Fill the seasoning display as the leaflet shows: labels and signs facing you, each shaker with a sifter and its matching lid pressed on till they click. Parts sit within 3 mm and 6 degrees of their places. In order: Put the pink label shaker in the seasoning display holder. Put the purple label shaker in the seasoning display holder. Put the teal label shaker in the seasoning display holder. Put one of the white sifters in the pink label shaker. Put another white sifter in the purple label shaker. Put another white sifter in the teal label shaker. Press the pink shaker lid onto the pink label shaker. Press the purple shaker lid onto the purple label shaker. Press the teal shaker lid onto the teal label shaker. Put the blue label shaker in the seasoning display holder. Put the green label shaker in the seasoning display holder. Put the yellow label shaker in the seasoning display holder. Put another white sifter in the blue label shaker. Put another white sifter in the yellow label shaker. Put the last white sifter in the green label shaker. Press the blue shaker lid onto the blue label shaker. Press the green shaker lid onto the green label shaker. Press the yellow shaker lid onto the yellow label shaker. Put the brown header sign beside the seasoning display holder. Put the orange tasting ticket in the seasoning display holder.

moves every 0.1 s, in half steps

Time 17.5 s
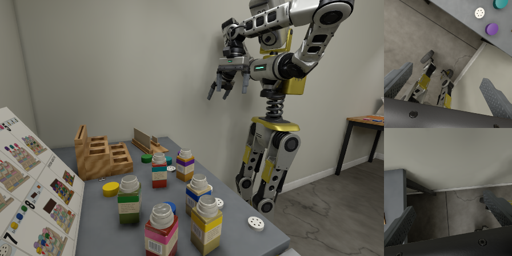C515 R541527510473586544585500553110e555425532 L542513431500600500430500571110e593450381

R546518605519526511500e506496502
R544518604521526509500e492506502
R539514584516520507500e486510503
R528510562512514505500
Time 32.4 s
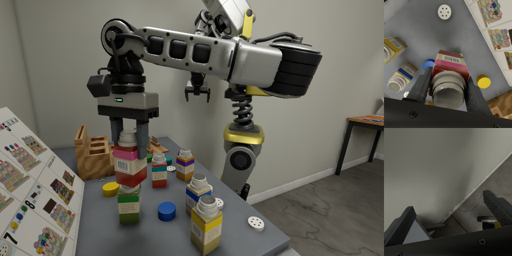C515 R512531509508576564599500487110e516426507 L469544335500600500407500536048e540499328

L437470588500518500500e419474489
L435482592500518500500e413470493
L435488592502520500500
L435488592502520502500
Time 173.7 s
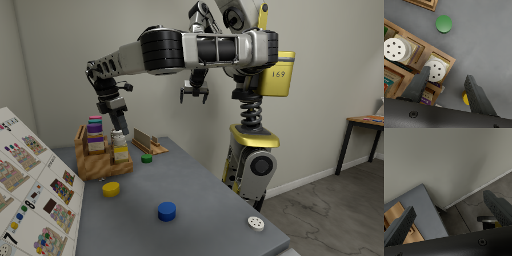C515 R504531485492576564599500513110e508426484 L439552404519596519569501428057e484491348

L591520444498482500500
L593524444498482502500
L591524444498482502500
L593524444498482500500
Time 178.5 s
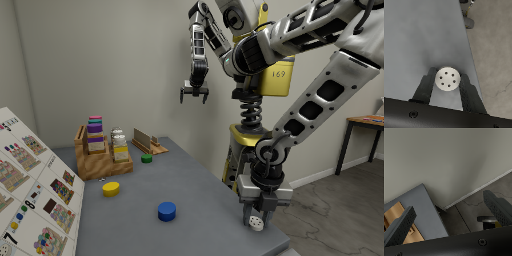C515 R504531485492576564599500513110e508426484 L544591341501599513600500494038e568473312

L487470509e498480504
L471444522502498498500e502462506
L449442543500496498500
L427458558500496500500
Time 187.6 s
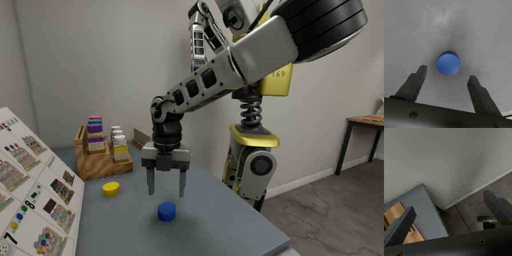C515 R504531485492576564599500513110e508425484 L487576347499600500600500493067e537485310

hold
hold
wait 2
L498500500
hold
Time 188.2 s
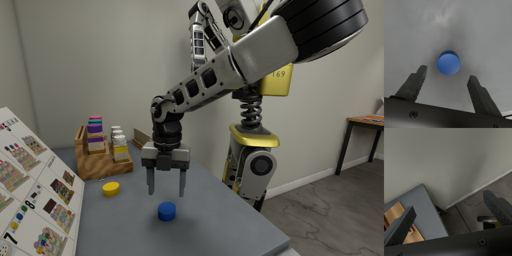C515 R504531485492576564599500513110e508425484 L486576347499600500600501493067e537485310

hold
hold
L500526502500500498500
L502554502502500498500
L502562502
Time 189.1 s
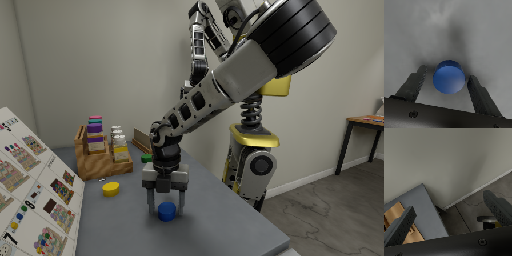C515 R504531485492576564599500513110e508425484 L486590348500600500600500494067e530490312

hold
hold
L500500500500500500460
L500500500500500500460
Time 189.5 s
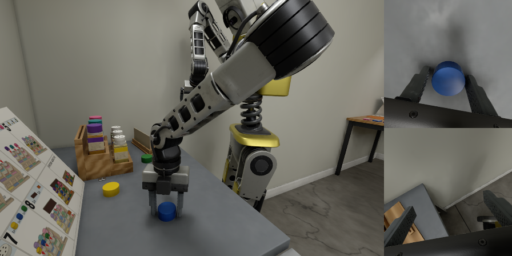C515 R504531485492576564599500513110e508425484 L487591348500600500600500494058e530490312

L500500500500500500460
L500500500500500500490
L500500500500500500490
L500500500500500500490
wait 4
L498464502
L492430508
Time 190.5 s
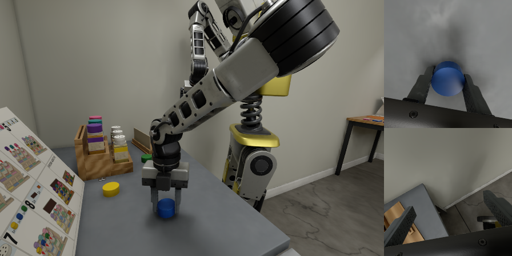C515 R504531485492576564599500513110e508425484 L486586348500600500600500494046e531490312

L478418529
L463428548
L450440563e449498513
L444450572500500500500
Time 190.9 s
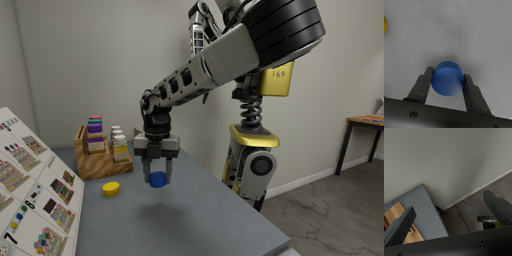C515 R504531485492576564599500513110e508426484 L479573357500600500600500494046e528488312

L440454574
L442456576
L440458576
L438460576
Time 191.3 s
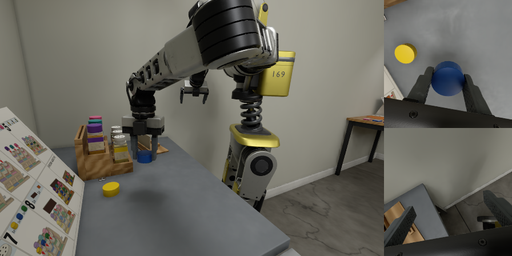C515 R504531485492576564599500513110e508426484 L465562375500600500600500494046e511488320

L441464578
L439468578
L439472578
L437476580
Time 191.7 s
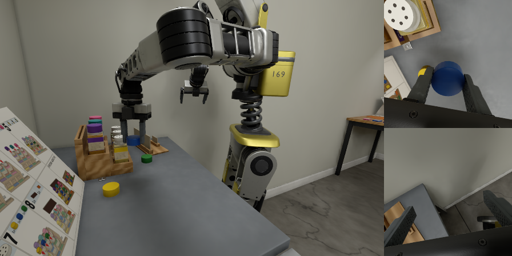C515 R504531485492576564599500513110e508426484 L452556391500600500600500493046e496488332

L437480580e438492576
L437484582
L437488582
L437490582
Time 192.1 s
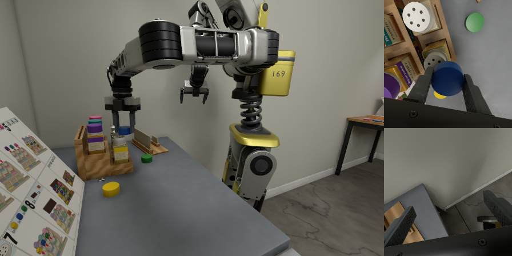C515 R504531485492576564599500513110e508425483 L439552409501600500600499494046e483488350

L435492580
L437494578
L450506563
L465516546
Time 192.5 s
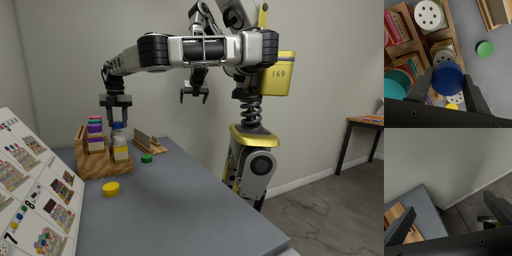C515 R504531485492576564599500513110e508425483 L427552424501600500600499494046e476489370

L481516521
L492506506
hold
hold
L502504500502500500500
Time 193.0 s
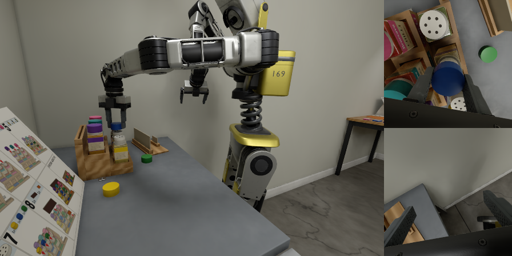C515 R504531485492576564599500513110e508425484 L425554426500600500600500493046e476490375

L502508500504500500500
L502510500506500500500
L500510500
L500516500502500500500
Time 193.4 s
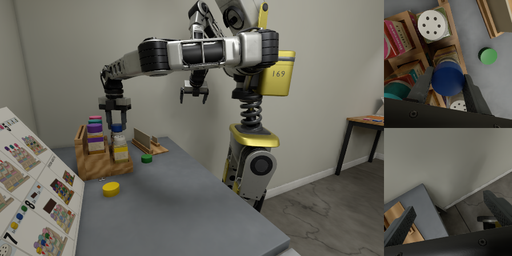C515 R504531485492576564599500513110e508425484 L426556426500600503600500493046e476491373

L500522500
L500516500
hold
hold
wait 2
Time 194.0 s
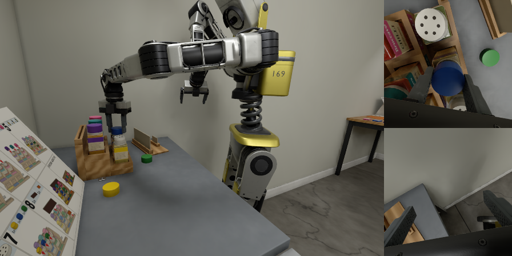C515 R504531485492576564599500513110e508425484 L426559426500600504600500493046e476493373

L500512500
L500524500
L500530500e500510506
L500526500e500506504
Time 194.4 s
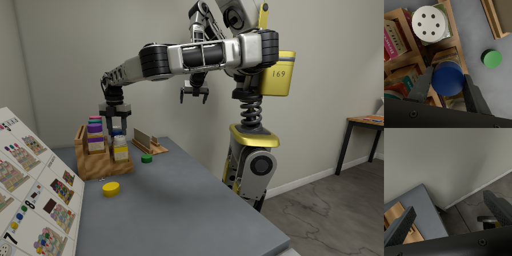C515 R504531485492576564599500513110e508425484 L426562426500600503600500494046e476494374

L500526500
L500526500
L500522500
L500514500
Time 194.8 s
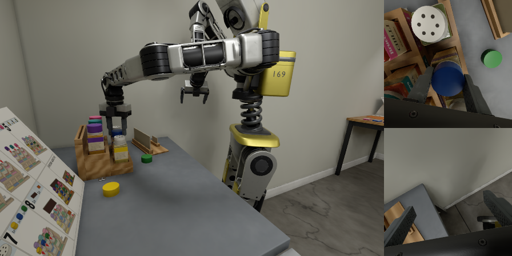C515 R504531485491576564599500513110e508426484 L426562426500600503600500494046e476494375

L500500498
L500488500
L500484500
hold
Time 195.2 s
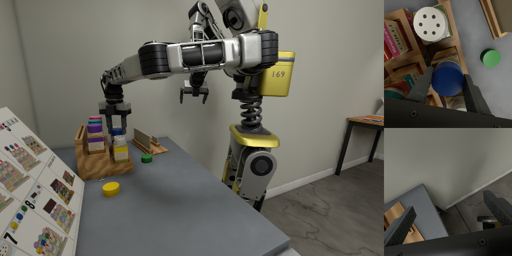C515 R504531485492576564599500513110e508426484 L426560425500600504600500493046e476493373

hold
hold
L500508500
L500514500500500500513
hold
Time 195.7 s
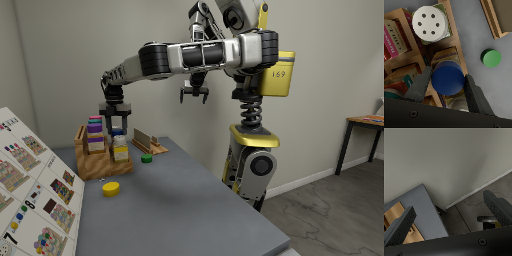C515 R504531485492576564599500513110e508426484 L426561425500600504600500493052e476494374

L500504500
hold
hold
hold
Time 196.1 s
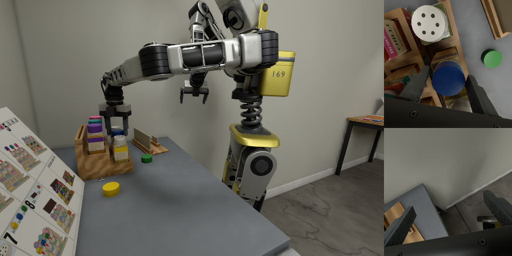C515 R504531485492576564599500513110e508426484 L426562425500600504600500493059e476494374

hold
hold
hold
L502500500
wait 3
L504464500502498500500
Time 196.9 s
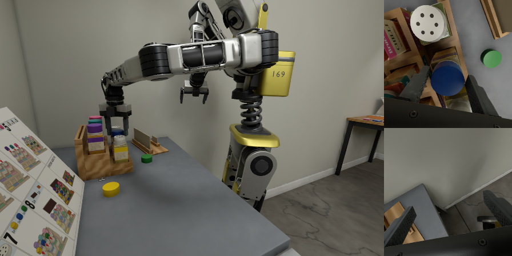C515 R504531485492576564599500513110e508426484 L426562426500600504600500493059e476494374

L514434499502492500507
L536434500504480500500e502464460
L560462504506470500500
L570488506506466500500
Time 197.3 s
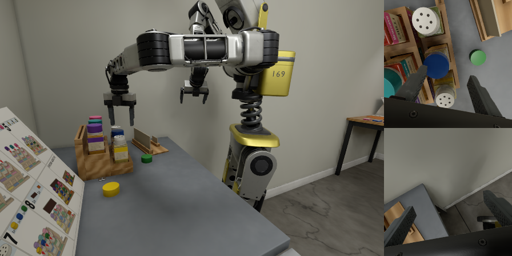C515 R504531485492576564599500513110e508425484 L433550426499600506600500507066e477488365

L573510508506464500500
L570536506508464500500
L568556506508464502500
L560576504506468502500
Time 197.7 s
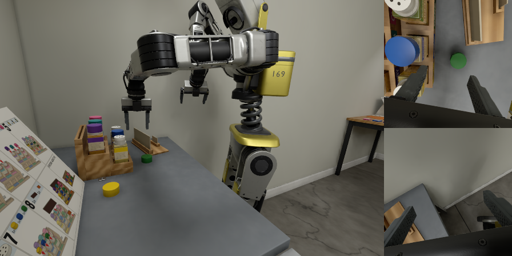C515 R504531485492576564599500513110e508426484 L446555427497599511596500529066e481492356

L548588505504476500500e511538489
L530588502502486500500
L514576501502492500500
L506546500
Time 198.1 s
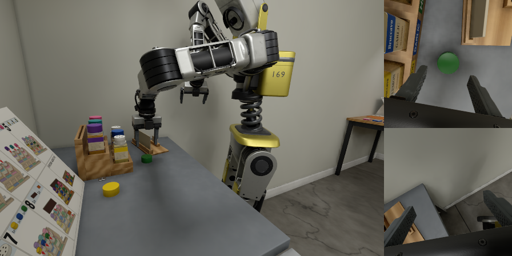C515 R504531485492576564599500513110e508426484 L455574428494599512590500544066e483500356

hold
hold
hold
hold
L496526504
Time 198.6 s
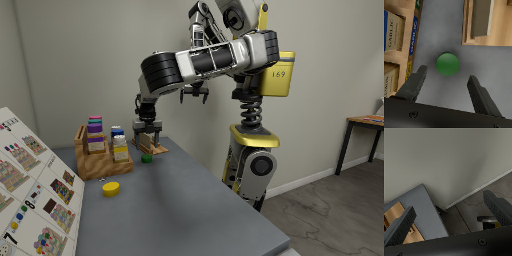C515 R504531485492576564599500513110e508426484 L455576428494599513590500545066e483502356

L492552508
L494562508498500500500
L494552506
L498540504
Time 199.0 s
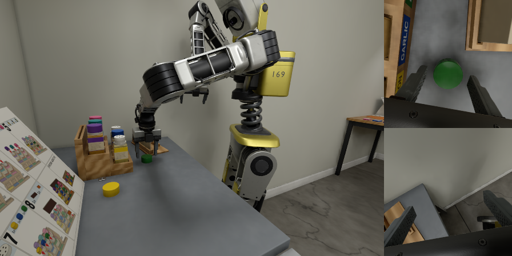C515 R504531485492576564599500513110e508426484 L454587429494599512590500545066e483508360

L498526502
L498512502
hold
hold
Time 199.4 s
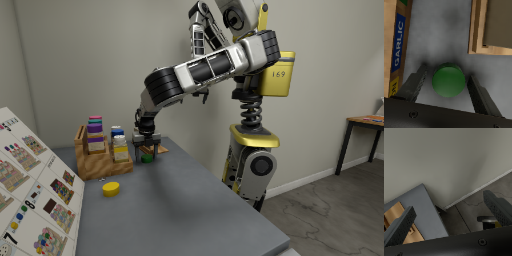C515 R504531485492576564599500513110e508426484 L454591430494599512590500545066e484509362

L500500498500500500460
L500500498500500500460
L500500500500500500460
L500500500500500500490
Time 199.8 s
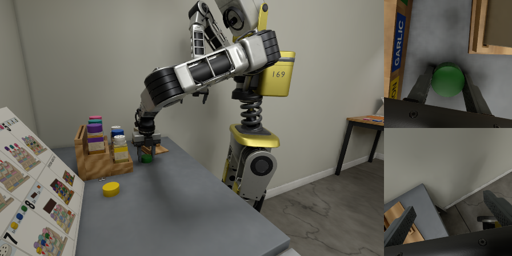C515 R504531485492576564599500513110e508426484 L454591430494599512590500545046e484509361

L500500500500500500490
L500500500500500500490
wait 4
L500466500
L500430500e491460483
L496406502e489448481
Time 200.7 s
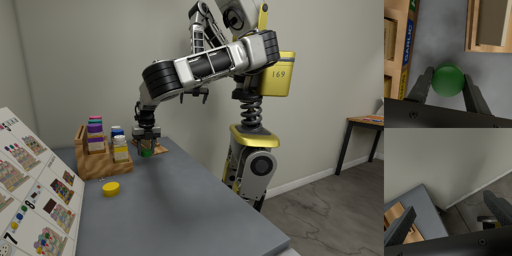C515 R504531485492576564599500513110e508426484 L454581430493599512590501545046e483506360

L490402505500498500500e489450487
L478402507500496500500e488452497
L465406512500492498500
L449414519500490498500
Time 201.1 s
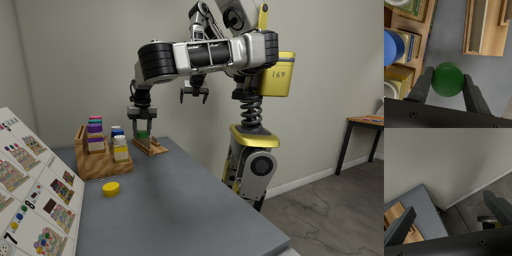C515 R504531485492576564599500513110e508426484 L448561432494599512588500548046e480496359

L435426526500488500500
L422442529500484500500
L414458531500482500500
L408478534500482502500
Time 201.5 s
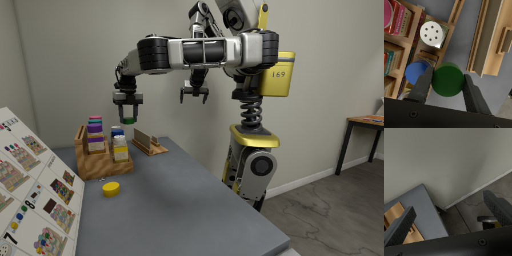C515 R504531485492576564599500513110e508426484 L431549438493599511581499558046e476490370

L410498534500482502500
L426518529500486502500
L445530521500490502500
L469524510500494502500
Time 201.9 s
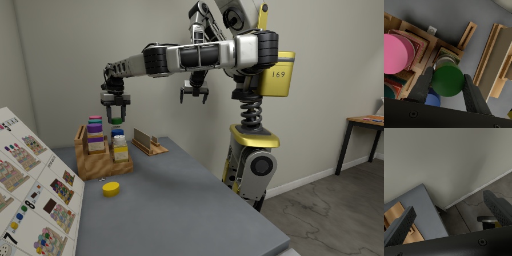C515 R504531485492576564599500513110e508426484 L417553443492599511576499565046e475491388

hold
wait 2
L500502500
hold
L500502500
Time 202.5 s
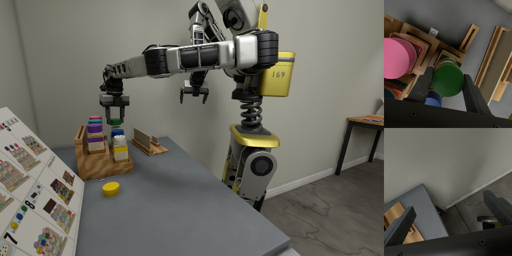C515 R504531485492576564599500513110e508426484 L417553443491599511575500566046e476492390

L500502502
hold
hold
hold
L500508500
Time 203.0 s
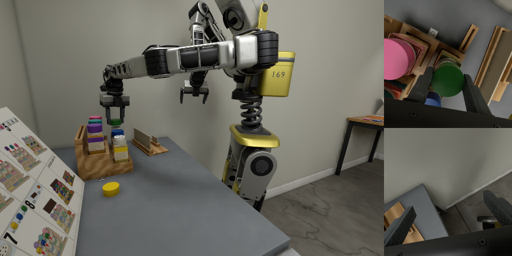C515 R504531485492576564599500513110e508426484 L417553444491599511575500566046e476492391

L498514500
L498522500
L500524500498500502500
L500516498
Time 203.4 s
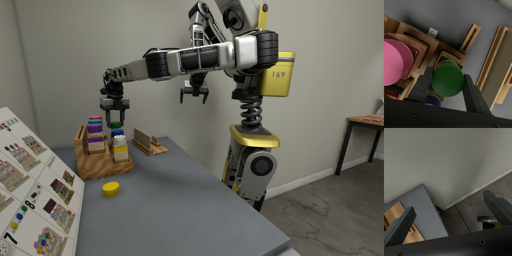C515 R504531485492576564599500513110e508426484 L416558444491599510575500566046e476494392

hold
L500500500
hold
L500502500
L500512500
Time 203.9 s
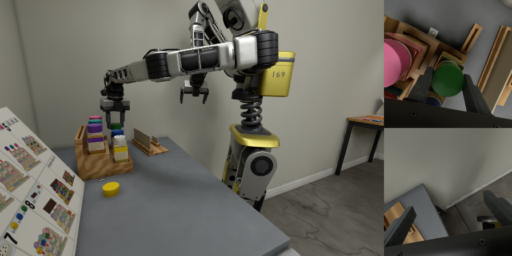C515 R504531485492576564599500513110e508426484 L416559443490599510575501566046e476495392

L500524500e502504506
L500528500
L500524500
L500524500500500500500
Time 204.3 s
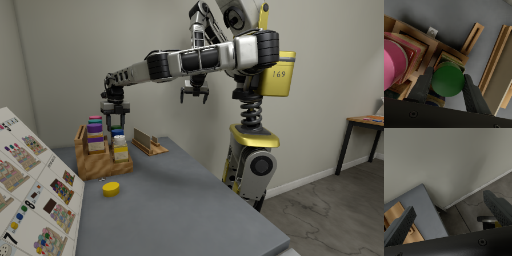C515 R504531485492576564599500513110e508426484 L416561443490599510575501566046e477495393

L498526500
L500520500
L500514500
L500500500
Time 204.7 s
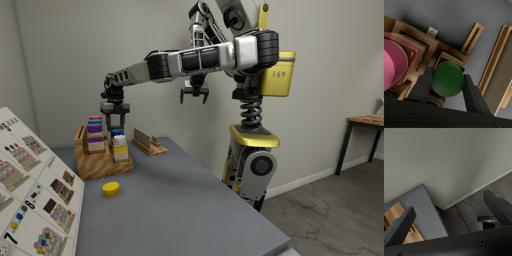C515 R504531485492576564599500513110e508426484 L416561443491599510575500566046e477495393

L500486500
L500484500
L500488500
hold
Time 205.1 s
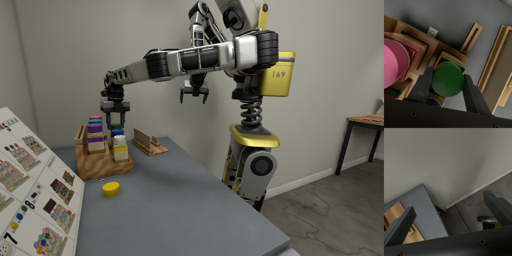C515 R504531485492576564599500513110e508426484 L417559444491599510575501566046e476495392

hold
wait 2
L500498500
L500496498
hold
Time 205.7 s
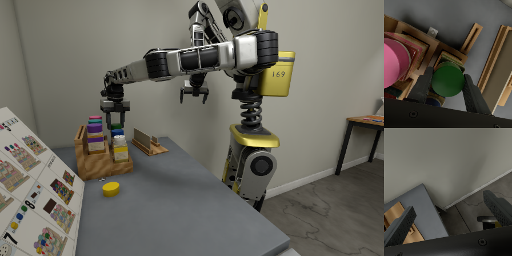C515 R504531485492576564599500513110e508426484 L417559443491599510575500566046e476494392

hold
hold
L500510500
L500520500500500500513
L500516500
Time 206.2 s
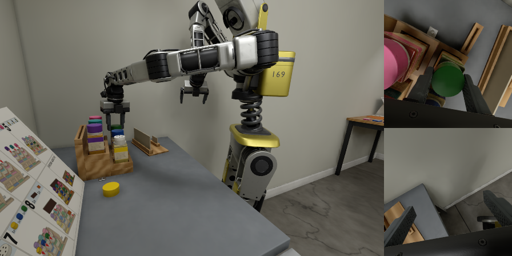C515 R504531485492576564599500513110e508426484 L417560443491599510575500566046e476495392

hold
hold
hold
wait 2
L504472496
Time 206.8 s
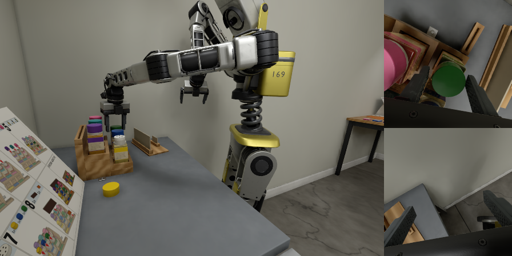C515 R504531485492576564599500513110e508426484 L416562443491599510575500566059e477496392

L511444491
L529436476
L548448465e499468410
L561460454
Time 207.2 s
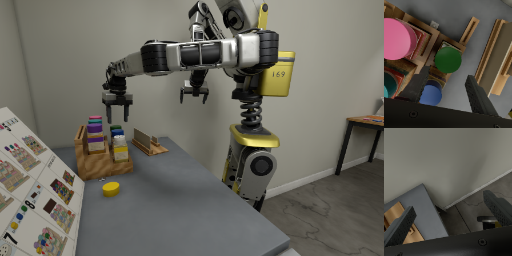C515 R504531485492576564599500513110e508426484 L422550439490599510575501566059e475490379

L565468454
L558476460
L542484471
L523492485
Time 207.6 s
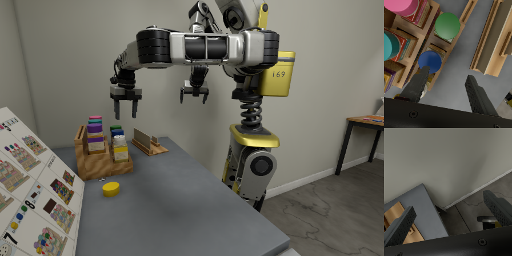C515 R504531485492576564599500513110e508426484 L433545431490599510575501566059e477487364

hold
hold
hold
hold
L500502500
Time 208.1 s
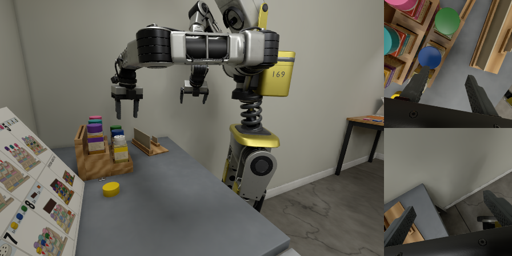C515 R504531485492576564599500513110e508426484 L435544430491599510575500566059e478487363

hold
hold
hold
B500500496
B500500486
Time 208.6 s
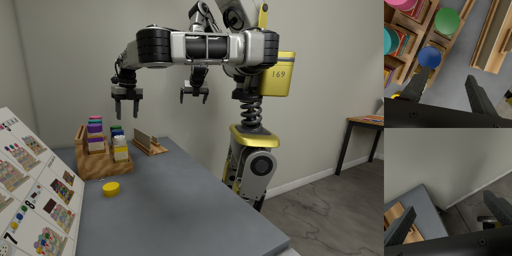C515 R504531485492576564599500513110e508426484 L435544431491599510575500566059e477487363

B500500472
R500498502 L500500504 B500500458
B500500445
R502500502 B500500435
